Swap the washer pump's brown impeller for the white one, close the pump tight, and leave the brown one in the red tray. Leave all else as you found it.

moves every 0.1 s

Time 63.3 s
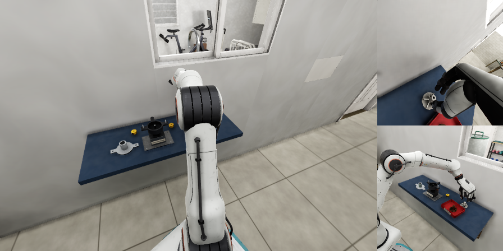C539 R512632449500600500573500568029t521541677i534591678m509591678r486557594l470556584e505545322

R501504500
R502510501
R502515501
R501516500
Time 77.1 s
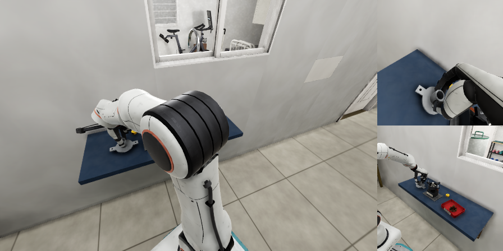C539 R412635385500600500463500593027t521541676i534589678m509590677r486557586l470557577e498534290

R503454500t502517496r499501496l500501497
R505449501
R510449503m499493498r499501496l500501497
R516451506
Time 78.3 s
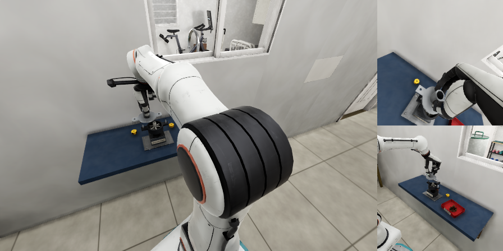C539 R449599400499600500463500593027t521541676i533589678m508590677r486561579l469559572e511532278

R525519509
R513517504
R504510501
R500504499
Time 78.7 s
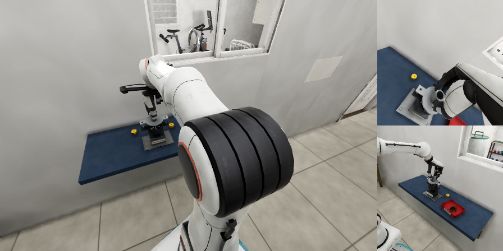C539 R454605402500600500463500593027t521541676i533589678m508590677r486561579l469559572e511532278

R500500499
hold
hold
R500503499
R500506499
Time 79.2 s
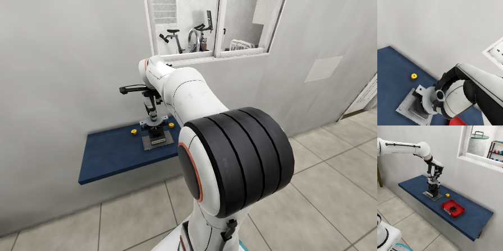C539 R454606401500600500463500593027t521541676i533589678m508590677r486561579l469559572e511532277

R500508500500499500500
R500508500
R500509500
R500508499t501517495
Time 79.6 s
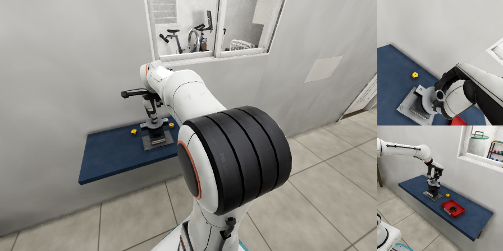C539 R454610402500600500462500593027t521541676i533589678m508590677r486561579l469559572e511532278

R500508499
R501506500
R501503500
hold
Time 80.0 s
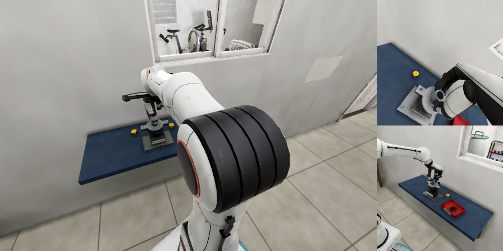C539 R454613402500600500462500593027t521542676i533589678m508590678r486561579l469559572e510532279

hold
Rt501513497i499492498m500494498
Rt500504499i500497499m500498499
Rt500499500i500501500m500501500
Rt500499500i500502500
Rt500499500i500502500m500502500
Rt500498500i500502500m500503500
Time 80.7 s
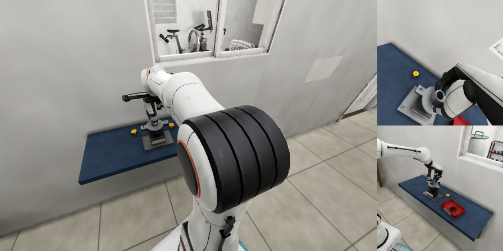C539 R454613402500600500462500593032t521539676i534592678m508592678r486561579l469559572e510532278

R500499499t500495500i500506500m500507500r500499502l500499502
R500494499t500494500i500507500r500500505l500500504
R500487499t500497500r500498505l501497507
R497480501r500497509l501499504
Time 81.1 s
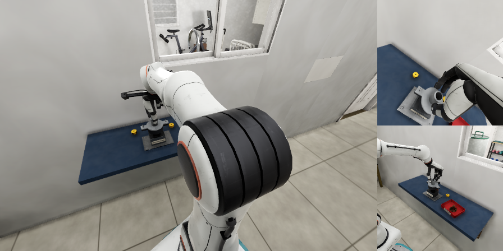C539 R453609401500600500462500593043t521534676i534599678m508598678r486559585l469557578e511532278

R492475504m501501500l501498506
R482481507r499501505l501499506
R470493511r500500503l501498504
R462507515r500500502l500500502
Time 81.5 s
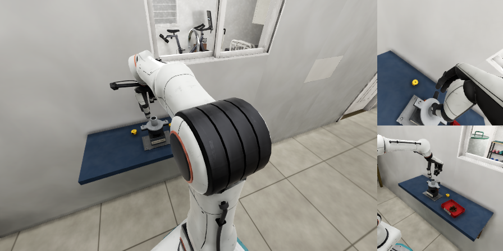C539 R443603405500600500462500593044t521534676i534599678m509599678r486558592l470555584e508532283

R459518516r500499502l500500501
R459527515500501501500
R462533514
R467537512
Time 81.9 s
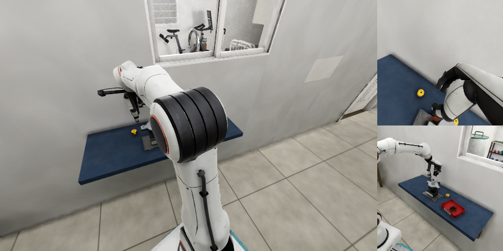C539 R426616412501600499463501593044t521534676i534599678m509599678r486557594l469556585e499535296

R470541511l501500500
R477541508
R485539505
R493530502
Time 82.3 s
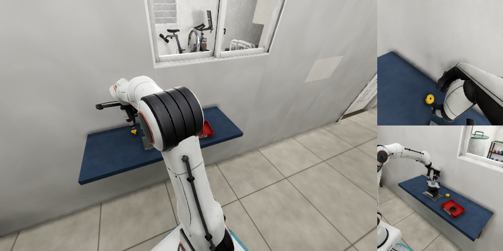C539 R417633415501600499463501593044t521534676i534599678m509599678r486557594l470556585e491539305

R498520500
R501511500
hold
R501500499
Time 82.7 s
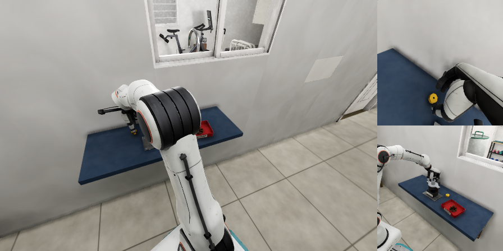C539 R416637415500600500463500593044t521534676i534599678m509599678r486557594l470556585e490540307

hold
hold
R500502500
R500506499
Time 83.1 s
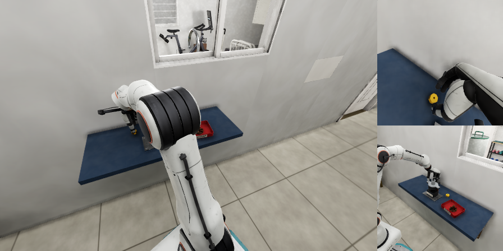C539 R416638415500600500463500593044t521534676i534599678m509599678r486557594l470556585e490540307

R500511499
R500514499
R501514499
R501511499
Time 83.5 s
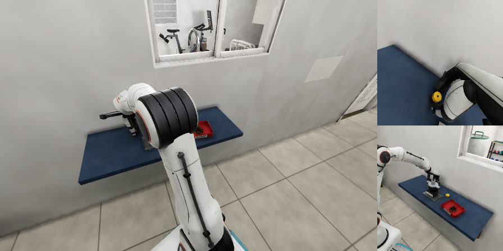C539 R416644415500600500463500593044t521534676i534599678m509599678r486557594l470556585e489541308

R501506500
hold
hold
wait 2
Rt501503500i500497500m500497500
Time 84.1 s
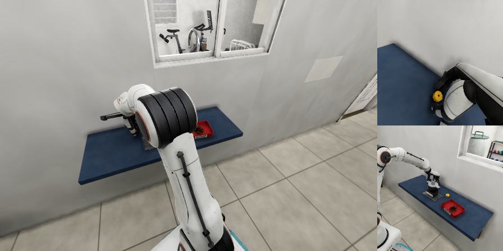C539 R416645415500600500463500593043t521534676i534599678m509599678r486557594l470556585e489541309

Rt501508500i500491500m500491500
Rt500511500i500488500m500488500
Rt500510500i500488500m500488500
Ri500494500m500495500
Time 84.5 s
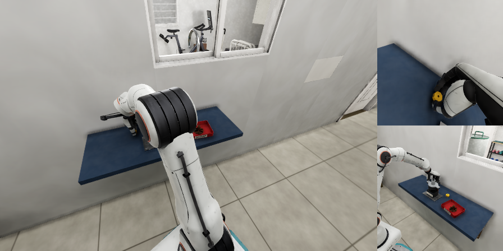C539 R416645415500600500463500593025t521542677i534588679m509588679r486557594l470556585e489541309

Rt501503499i499499499m499499499
Rt501511496i498497498m499497497r500500496l500500497
Rt502517494i498493497m499493496l501500496
R501498499r500500496
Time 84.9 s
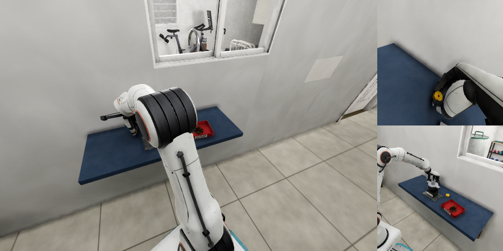C539 R416645415500600500463500593023t522544676i533589678m508588677r486557590l470556581e489541309

R501491499t501516496i499490497m500492497r500500496l501501496
R501482499500498500500t501515496r500500496
R504468497500494500500r500501496l501501497
R508459494500491500500r500501496l500501497
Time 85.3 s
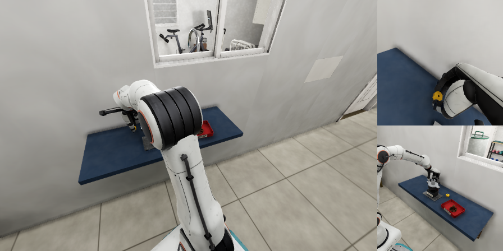C539 R417635414500600500458500591023t522544676i534588678m509588677r486558585l470557577e491540306

R514454489500488500500
R519454485500485500500r500501496l500501497
R524455481499483500500
R528460478499482499500t500516496r499501497l500501497
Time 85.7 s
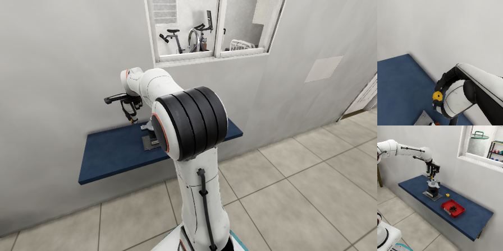C539 R426616408500600501438499578023t522544676i534588678m509588677r486559581l469558574e500535297

R531465475499483500500
R532472474498486500500r499502499l500501499
R529484477498489500500
R523497481498493499500
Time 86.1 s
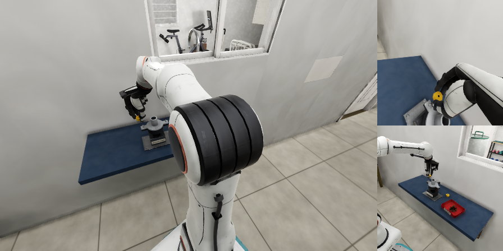C539 R438606398499600501423499564023t521544676i534588678m509588677r485560580l469559572e507533286

R514507489499496499500
R506511496499498499500
hold
R501502499
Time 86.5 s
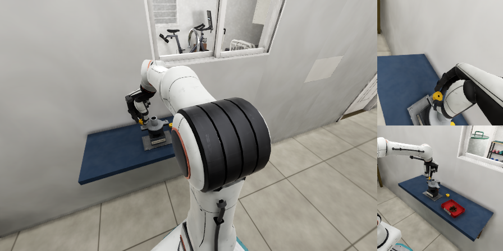C539 R440609396500600501422500562023t521544676i534588678m509588677r485560580l469559573e508532284

R501499499499500500500
hold
hold
R499503499
